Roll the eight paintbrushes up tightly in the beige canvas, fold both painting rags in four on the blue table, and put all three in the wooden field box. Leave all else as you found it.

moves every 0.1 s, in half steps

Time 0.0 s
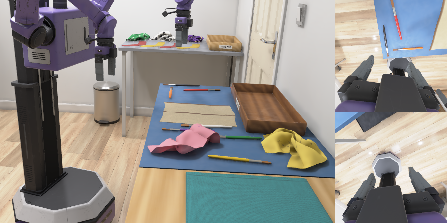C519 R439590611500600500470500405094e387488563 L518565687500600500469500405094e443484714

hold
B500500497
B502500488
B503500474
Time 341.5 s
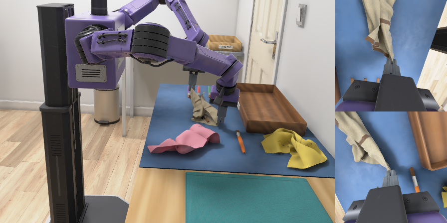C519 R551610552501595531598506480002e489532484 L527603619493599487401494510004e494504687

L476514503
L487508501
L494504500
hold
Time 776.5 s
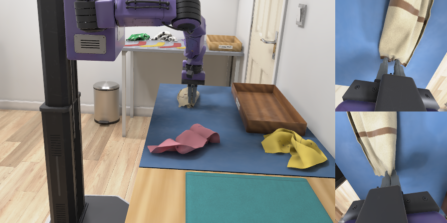C519 R529613611500600500600500496007e514517540 L532614667499600493400500505021e496487694

hold
hold
hold
hold
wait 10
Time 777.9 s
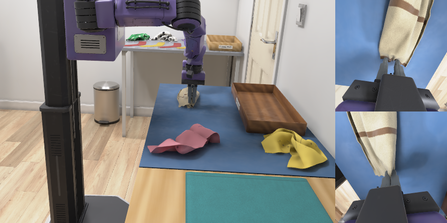C519 R529613611500600500600500496007e514517540 L532614667499600493400500505021e496487694

hold
hold
hold
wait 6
L500498500497500500504
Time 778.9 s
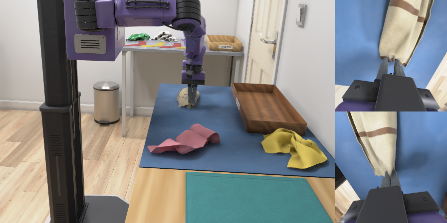C519 R529613611500600500600500496007e514517540 L532614667499600493400500505022e496487694

L500498503496500501500
L498498507493500501511
L499498514486500502500
L500498518481500503511
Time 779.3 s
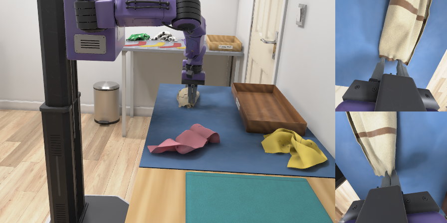C519 R529613611500600500600500496007e514517540 L532614669499599488400499505046e494489698

L500500521477500504500
L500500521477498504512
L500502521474498504500
L500500518474498504512
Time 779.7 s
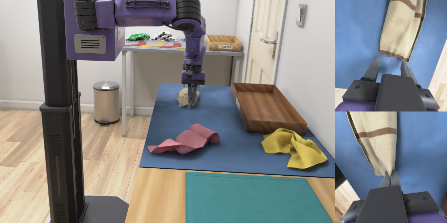C519 R529613611500600500600500496007e514517540 L532614672497596474400498504070e486496711

L499502517474500504500
L499502514474500504504
L499504511474500504500
L501502510474498504500
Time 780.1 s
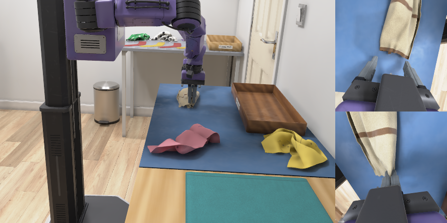C519 R529613611500600500600500496007e514517540 L532614675495591460400496505075e480504719

L498502507477498504500
L498502504479500503500
L498502501481500503500
L501500502
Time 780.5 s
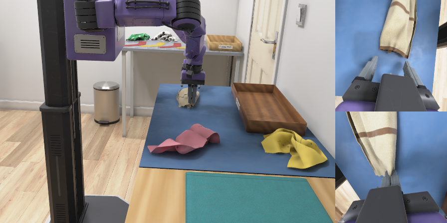C519 R529613611500600500600500495007e514517540 L532615675493586449400495505075e477510722

L500500500493500501500
L500498500
hold
hold
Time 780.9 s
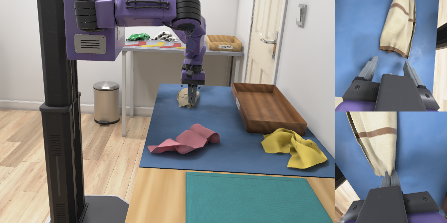C519 R529613611500600500600500496007e514517540 L532615675493584447400495505075e476512723

L500500500
hold
hold
hold
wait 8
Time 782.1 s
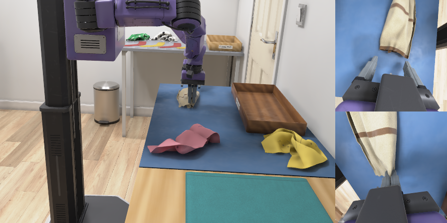C519 R529613611500600500600500496007e514517540 L532615676493585447400495505075e476512723

hold
hold
hold
hold
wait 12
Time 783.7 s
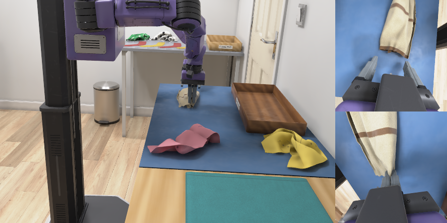C519 R529613611500600500600500496007e514517540 L532615676493585447400495505075e476512723

hold
hold
hold
hold
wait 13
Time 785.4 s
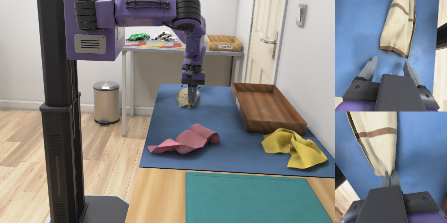C519 R529613611500600500600500496007e514517540 L532615676493585447400495505075e476512723

hold
hold
hold
hold
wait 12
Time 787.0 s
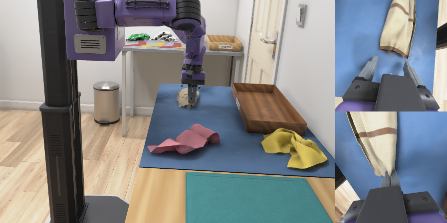C519 R529613611500600500600500495007e514517540 L532615676493585447400495505075e476512723

hold
hold
hold
hold
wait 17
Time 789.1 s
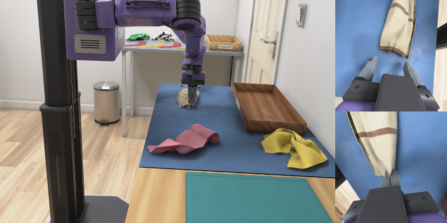C519 R529613611500600500600500496007e514517540 L532615676493585447400495505075e476512723

hold
hold
hold
hold
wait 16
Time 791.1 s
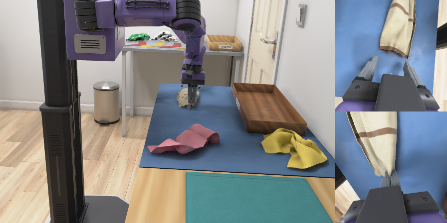C519 R529613611500600500600500495007e514517540 L532615676493585447400495505075e476512723

hold
hold
hold
hold
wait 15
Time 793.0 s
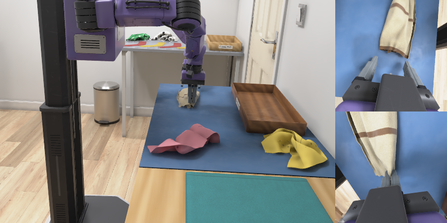C519 R529613611500600500600500496007e514517540 L532615676493585447400495505075e476512723

hold
hold
hold
hold
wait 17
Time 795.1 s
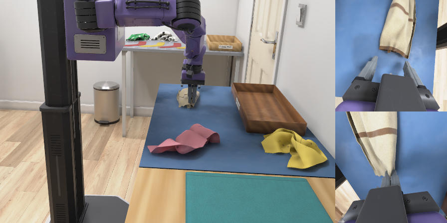C519 R529613611500600500600500495007e514517540 L532615676493585447400495505075e476512723

hold
hold
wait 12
L500498497503500500500
L500494497506500500504
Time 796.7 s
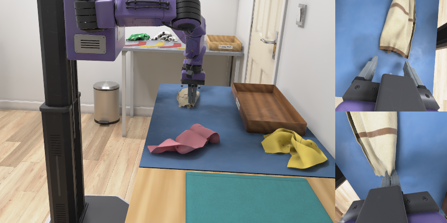C519 R529613611500600500600500495007e514517540 L532615676493585447400495505075e476511723

L499490493511500498500
L499488490519500497506
L498486486523500496500
L500486482526500496504e518458479
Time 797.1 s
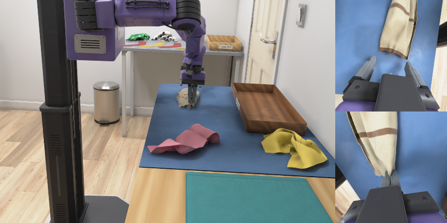C519 R529613611500600500600500495007e514517540 L532613674494588453400496505083e477507721

L500488482526500496500e523454472
L501492480526500496504
L500494479526502496500
L499498477526502496500
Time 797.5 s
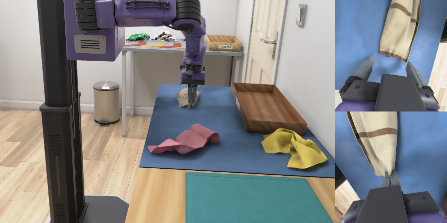C519 R529613611500600500600500495007e514517540 L532611671496595469400497504091e482499715

L499500477526502496500
L500504479524500495500
L499508480526500496500
L499512480524500495500
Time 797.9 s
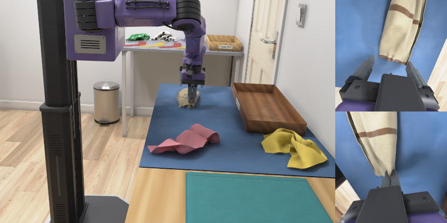C519 R529613611500600500600500495007e514517540 L532612668498598482400499504091e490491704

L499520480521502497500
L500528482516502497500
L500530484
L501526492504500499500
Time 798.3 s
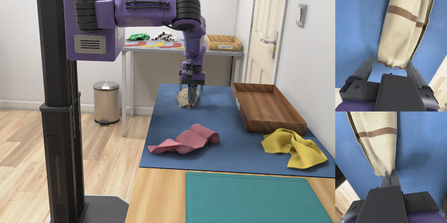C519 R529613611500600500600500495007e514517540 L531616664500600494400500505091e498488692

hold
hold
hold
L499500498500500500497
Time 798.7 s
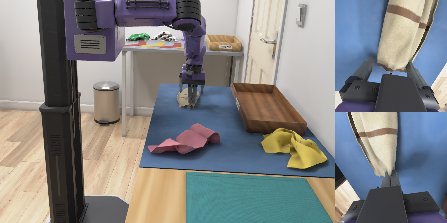C519 R529613611500600500600500496007e514517540 L532618664500600494400500505091e499489690

hold
hold
L500500500500500500497
hold
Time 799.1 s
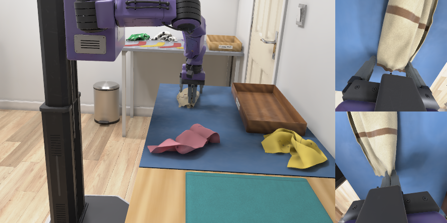C519 R529613611500600500600500495007e514517540 L531618663500600494400500505085e499489690

L500500500500500500497
hold
L500500500500500500497
hold
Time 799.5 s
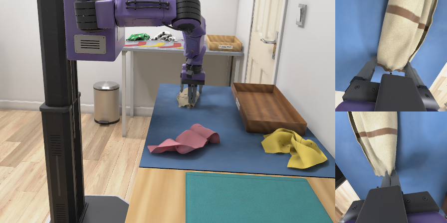C519 R529613611500600500600500495007e514517540 L532618663500600494400500505079e499489690

L500500500500500500497
hold
L500500500500500500497
hold
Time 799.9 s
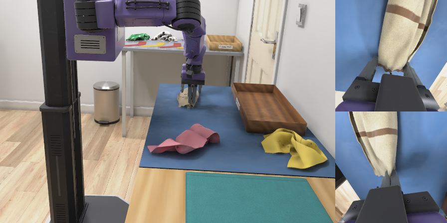C519 R529613611500600500600500495007e514517540 L532618663500600494400500505073e499489690

L500500500500500500497
hold
L500500500500500500497
hold
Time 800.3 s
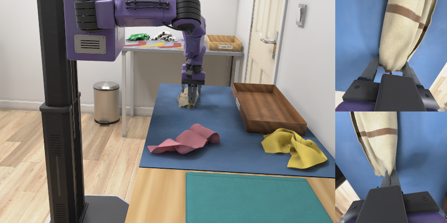C519 R529613611500600500600500495007e514517540 L532618663500600494400500505067e499489690

L500500500500500500497
hold
hold
L500500500500500500497
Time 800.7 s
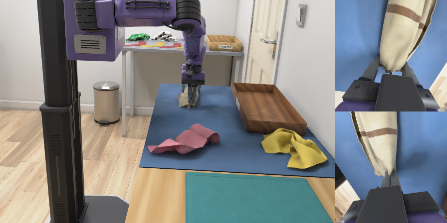C519 R529613611500600500600500496007e514517540 L532618663500600494400500505064e499489690

hold
L499500498500500500497
hold
L500500500500500500497
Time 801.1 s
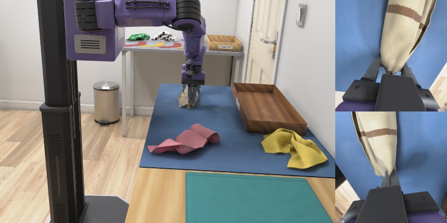C519 R529613611500600500600500495007e514517540 L531618663499600494400500505058e499489690

hold
hold
hold
hold
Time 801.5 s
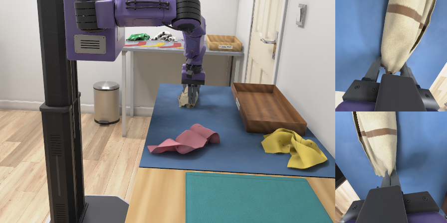C519 R529613611500600500600500495007e514517540 L532618663499600494400500505055e499489690

hold
hold
hold
hold
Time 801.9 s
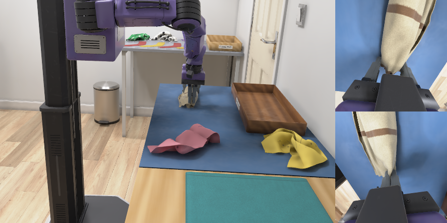C519 R529613611500600500600500495007e514517540 L532618663499600494400500505055e499489690

hold
hold
hold
hold
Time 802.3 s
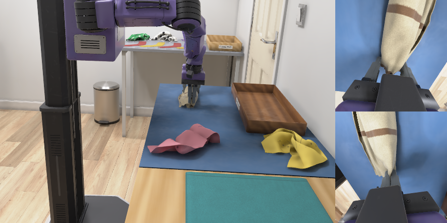C519 R529613611500600500600500495007e514517540 L532618663499600494400500505055e499489690

hold
hold
hold
hold
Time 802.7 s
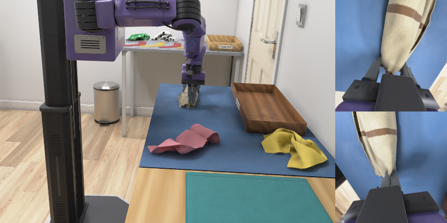C519 R529613611500600500600500495007e514517540 L532618663499600494400500505055e499489690

hold
hold
hold
hold
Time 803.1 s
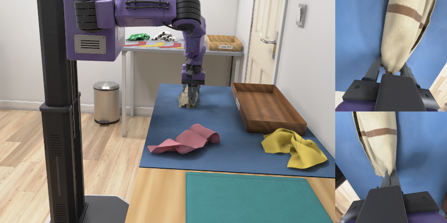C519 R529613611500600500600500495007e514517540 L532618663499600494400500505055e499489690

hold
hold
hold
hold
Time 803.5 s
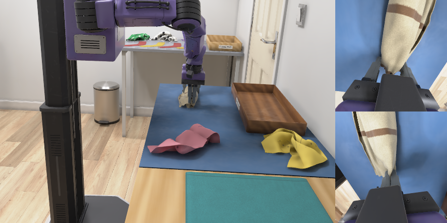C519 R529613611500600500600500495007e514517540 L532618663499600494400500505055e499489690

hold
hold
hold
hold
hold
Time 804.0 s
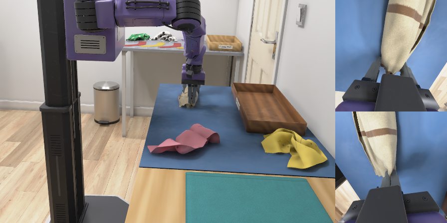C519 R529613611500600500600500495007e514517540 L532618663499600494400500505055e499489690

hold
hold
hold
hold
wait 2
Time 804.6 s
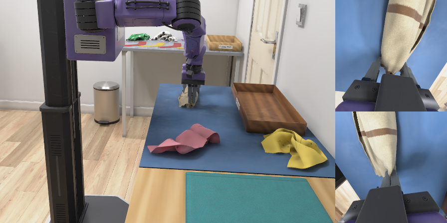C519 R529613611500600500600500495007e514517540 L532618663499600494400500505055e499489690

hold
hold
hold
hold
hold
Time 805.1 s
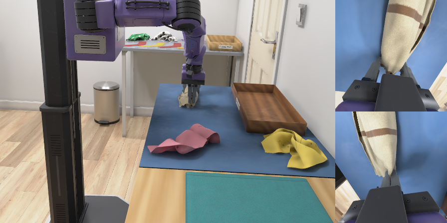C519 R529613611500600500600500495007e514517540 L532618663499600494400500505055e499489690

hold
hold
hold
hold
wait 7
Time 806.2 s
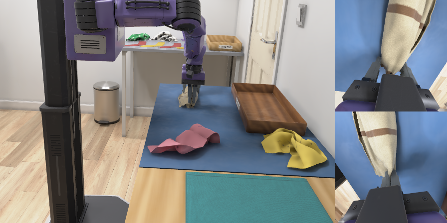C519 R529613611500600500600500495007e514517540 L532618663499600494400500505055e499489690

hold
hold
hold
L499500498500500500497
L500498500500500500509
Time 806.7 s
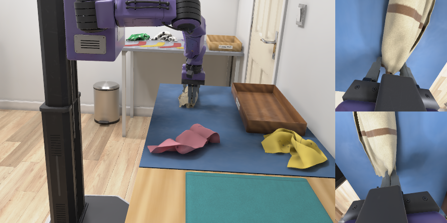C519 R529613611500600500600500495007e514517540 L532618663499600494400500505053e499489690

L500498500500500500497
hold
hold
hold
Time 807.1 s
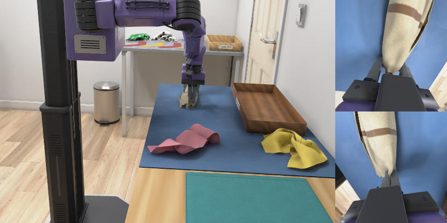C519 R529613611500600500600500495007e514517540 L532618663499600494400500505050e499489690

L500500500500500500497
hold
L500498500
hold
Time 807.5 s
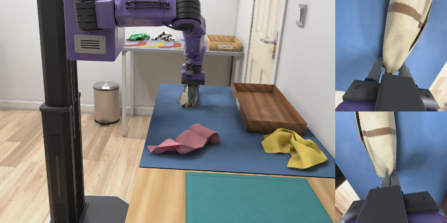C519 R529613611500600500600500495007e514517540 L532618664499600494400500505047e499489690

L500498500
L500498500
hold
L500496500500500500497
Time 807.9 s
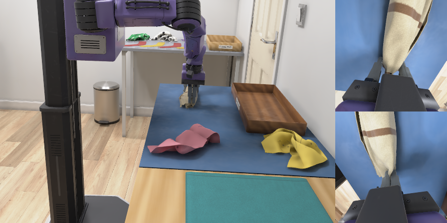C519 R529613611500600500600500495007e514517540 L532617664499600494400500505047e499489690

L501496502500500500496
L501496502
L500496500500500500497
L500496500
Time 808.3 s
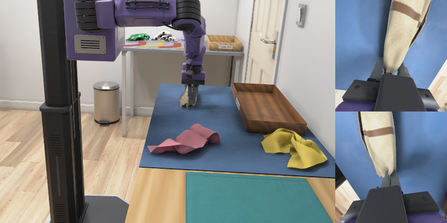C519 R529613611500600500600500495007e514517540 L532617664499600494400500505040e498489691

L500496500500500500497
L500496500
L500496500500500500497
L500496500
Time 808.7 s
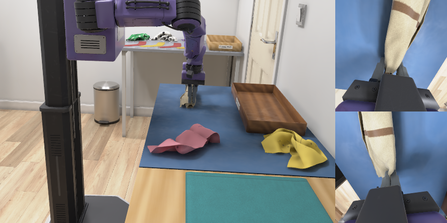C519 R529613611500600500600500495007e514517540 L532616664499600494400500505035e498488691

L501496502500500500497
L501496502
L501494502
L500494500500500500497
